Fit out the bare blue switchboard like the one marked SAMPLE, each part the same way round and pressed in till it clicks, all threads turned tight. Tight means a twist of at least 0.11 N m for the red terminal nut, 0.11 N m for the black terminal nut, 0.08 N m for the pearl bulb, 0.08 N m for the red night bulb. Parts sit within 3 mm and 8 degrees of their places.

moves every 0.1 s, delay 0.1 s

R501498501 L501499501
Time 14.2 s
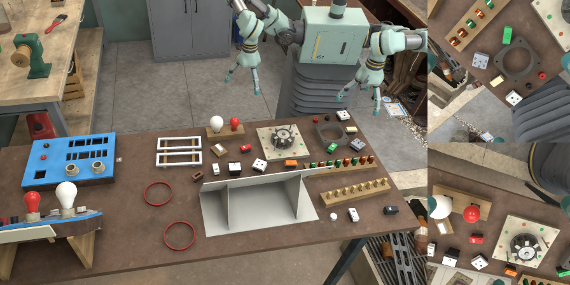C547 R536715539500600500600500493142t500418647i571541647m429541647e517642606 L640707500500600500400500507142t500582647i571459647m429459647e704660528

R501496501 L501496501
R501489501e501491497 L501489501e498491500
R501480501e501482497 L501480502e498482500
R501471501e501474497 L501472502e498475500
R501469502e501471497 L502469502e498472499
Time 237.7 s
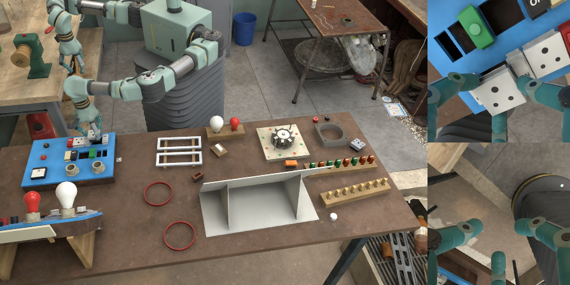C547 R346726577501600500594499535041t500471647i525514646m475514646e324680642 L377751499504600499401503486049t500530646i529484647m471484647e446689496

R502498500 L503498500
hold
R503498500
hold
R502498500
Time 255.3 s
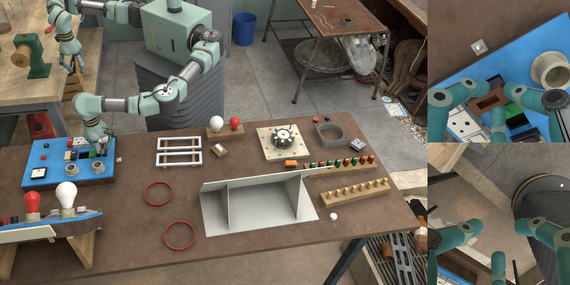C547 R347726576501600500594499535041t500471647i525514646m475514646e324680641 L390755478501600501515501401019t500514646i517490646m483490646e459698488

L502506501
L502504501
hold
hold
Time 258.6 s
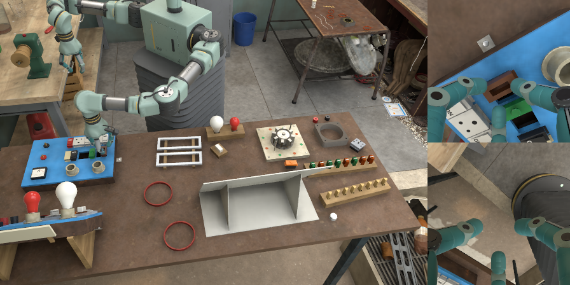C547 R347726576501600500594499535041t500471647i525514646m475514646e324680641 L389755482500600500516500401032t500524646i521488647m479488647e460698488

L497498500500473500500t500496501m505502500
L496498499500466500500t500499500i498501499m502501499
L496497499500465500500t500496498i493504497m506504497
L497498499500469501500t500499500i499500500m501501500
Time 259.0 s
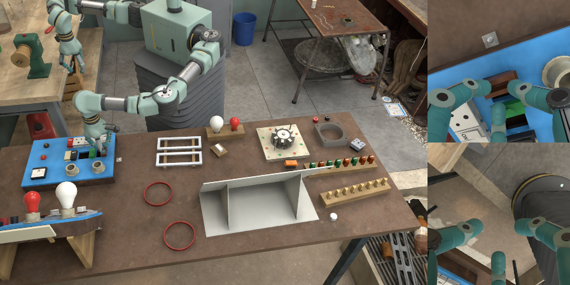C547 R347726576501600500594499535041t500471647i525514646m475514646e324680641 L388754481501600500542500409022t500520647i516491647m484490646e458699489

L499501500500479501500t500496499i495503498m505503498
L500505500t500493497i492505496m508505496
L501508501500495500500t500489495i488507493m512507493
L501509501t500502501i504497502m496498502
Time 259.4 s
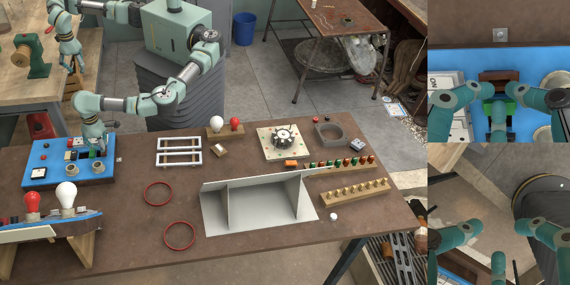C547 R347726576501600500594499535041t500471647i525514646m475514646e324680641 L387755481500600500562500421007t500514644i509495643m491495643e457701490

L502509501
L502509500
L502511501t500506503i508495504
L503513501t500507504i509494505m499499501
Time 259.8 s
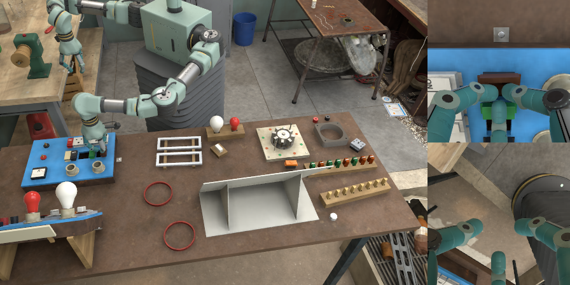C547 R347726577501600500594499535041t500471647i525514646m475514646e324680641 L387757481500600500562500422010t500513644i508495643m485492646e457702490

L503515501i511494505
L503516501t500508504i512493506
Lt500510505i513492507
Lt500510505i513492506
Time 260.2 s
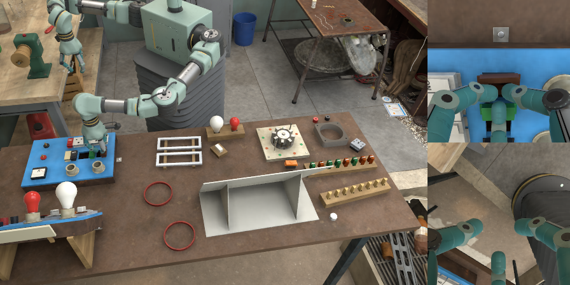C547 R347726577501600500594499535041t500471647i525514646m475514646e324680641 L387758481500600499563500422013t500513644i511494644m485491647e457703490

Lt500511505i513492506
Lt500512505i514492506
Lt500513506i515491507
Lt500514506i516491507
L502511500t500519506i520488506m496498500
L502505500501503500500t500530504i530482504m489494500
L505496500501506499500t500542502i540476502m482490500e502501500
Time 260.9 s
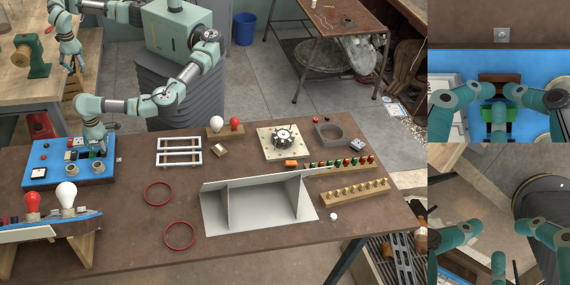C547 R347726577501600500594499535041t500471647i525514646m475514646e324680641 L387758482500600499562500422017t500515645i514493645m483491647e457703490

L516483500501510499500t500545499i542474498m483490500
L529471502501513500500t500523497i526484497m485491500
L547462504500515501500t500494499i496502499m487492501
L563462507500515500500t500483501i484510501m496497500
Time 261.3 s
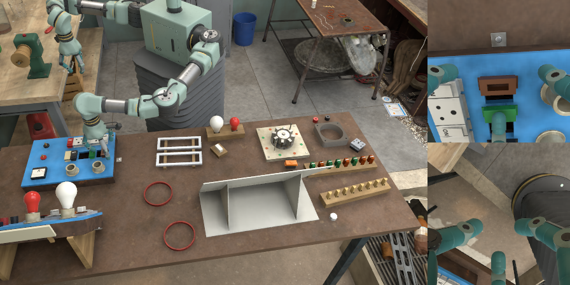C547 R346726576501600501594499535041t500471647i525514646m475514646e324680641 L391753481500600500554500416091t500559646i554468645m466480646e464700486

L574466509501515500500t500485501i484510501m500500501
L579469509501515500500i490506500m502501500
L582471509501515499500t500497500
L583472509501516499500
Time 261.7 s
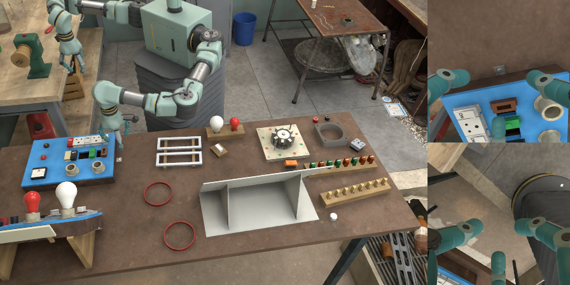C547 R347726577501600500594499535041t500471647i525514646m475514646e324680641 L413743483499600500540500408068t500542647i537479647m464479647e486694479

L583472509501516499500
L583472509501516499500
L583472509501515499500
L581473509501515499500
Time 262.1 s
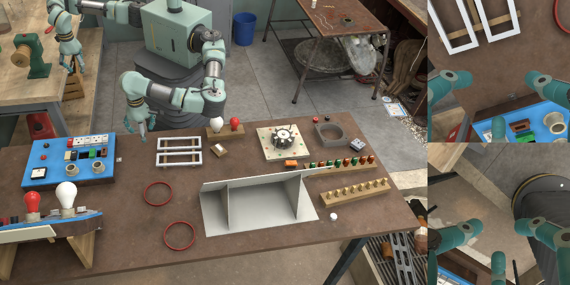C547 R347726576501600500594499535041t500471647i525514646m475514646e324680641 L438735485500600500524500403066t500541647i536479647m464479647e510689478

L573475508501513500500
L561479507501511500500
L541485506501508499500
hold
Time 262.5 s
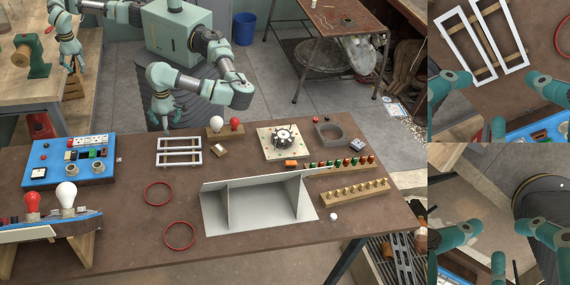C547 R347726576501600500594499535041t500471647i525514646m475514646e324680641 L460727487500600501511501401066t500541647i536479647m464479647e529685483

L509496502
hold
L502499501500500500500
hold
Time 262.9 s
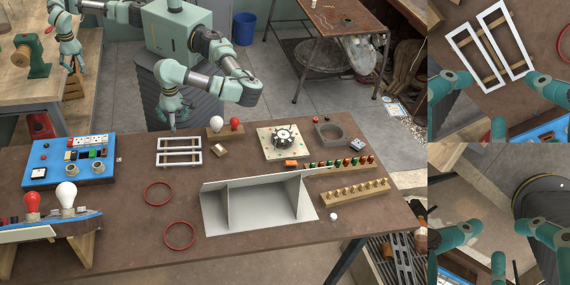C547 R347726576501600501594499535041t500471647i525514646m475514646e324680641 L463726488501600501508501400066t500541647i536479647m464479647e531684483

L501499501
hold
B499504506
B497512516
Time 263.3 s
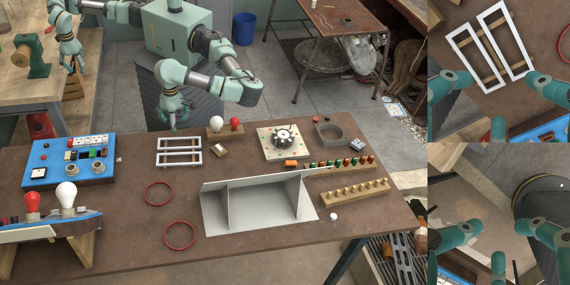C547 R347726576501600500594499535041t500471647i525514646m475514646e324680640 L463726488500600501508501400066t500541647i536479647m464479647e532684484

B494522528
B491531539
B488538549
B486545558
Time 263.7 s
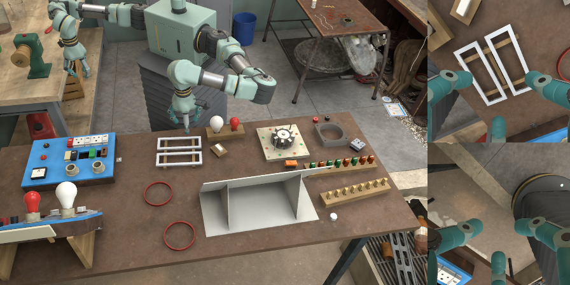C547 R360726562501600500590499544041t500471647i525514646m475514646e333680621 L484726485501600501517501402066t500541647i536479647m464479647e558684488

B484550566
B482555573
B481558577
B480560580
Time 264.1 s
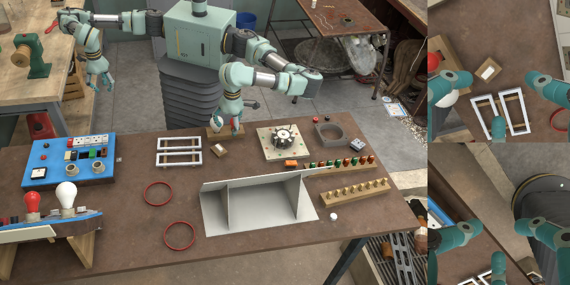C547 R393726536501600501580499560041t500471647i525514646m475514646e356680587 L530726485500600501537501407066t500541647i536479647m464479647e603684503

B479561581
B480560580
B481558577
B482555573
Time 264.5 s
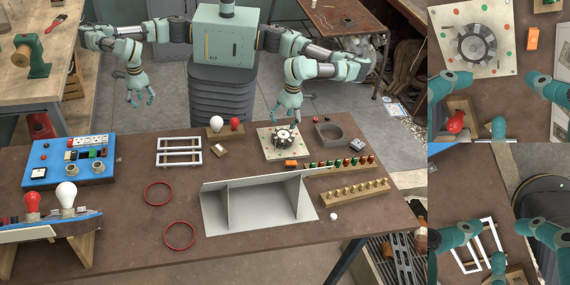C547 R439726514500600501563499577041t500471647i525514646m475514646e390680555 L585726496500600501557501418066t500541647i536479647m464479647e650684531

B483551566
B486544558
B489537549
B491530540
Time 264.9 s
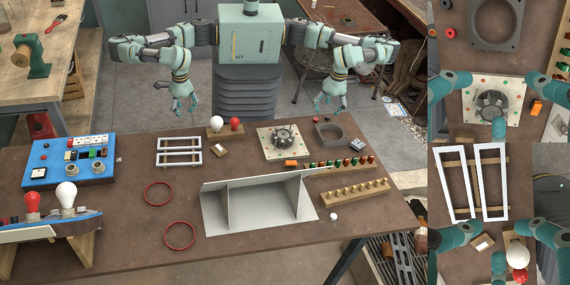C547 R479726505500600501548499588041t500471647i525514646m475514646e420680537 L625726515499600501572501430066t500541647i536479647m464479647e680684559

B494522528
B496512516
hold
hold
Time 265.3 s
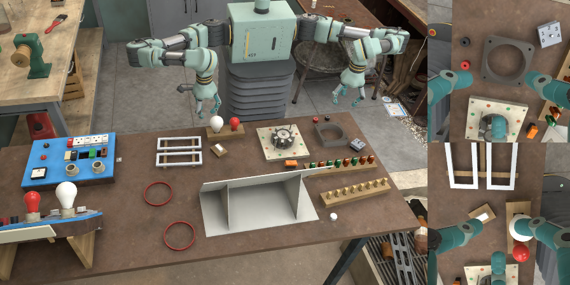C547 R494726504500600501541499591041t500471647i525514646m475514646e430680533 L639726524499600501576501436066t500541647i536479647m464479647e689684569

hold
hold
hold
hold
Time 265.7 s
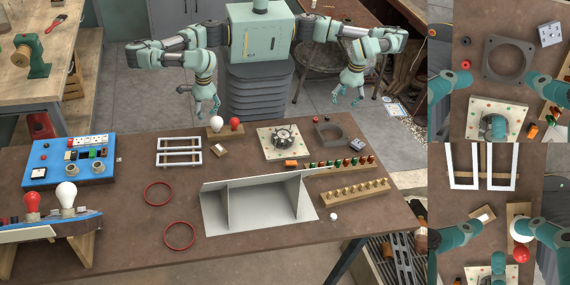C547 R492726503500600501541499591041t500471647i525514646m475514646e430680533 L637726524500600501576501436066t500541647i536479647m464479647e689684569

hold
hold
hold
L507509491500501500500t500501500i501500500m499500500
